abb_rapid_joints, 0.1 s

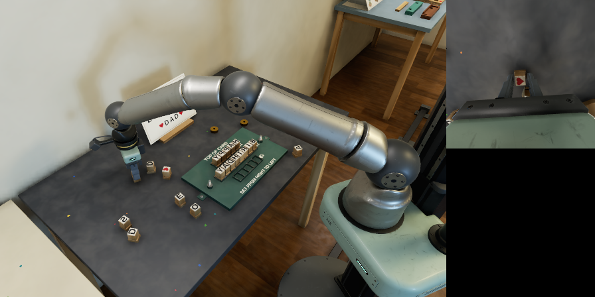R joints 36 64 -2 53 2 63 -42, 598 -412 18, 0 0 -100, 8 -100 0, 29. Torso joints 486. Base. Camera 594 367 786, -26 -69 -68, -93 36 0
MoveAbsJ [35.5,64.1,-2.2,53.4,2.4,62.8,-42.4], vmax, fine, tool0;
g_MoveTo 29.3;
Set_torso [485.7];
Set_base [0.0,0.0,0.0];

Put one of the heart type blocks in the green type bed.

MoveAbsJ [35.5,64.2,-2.2,53.3,2.4,62.8,-42.4], vmax, fine, tool0;
g_MoveTo 0.0;
Set_base [-0.1,-0.1,0.0];
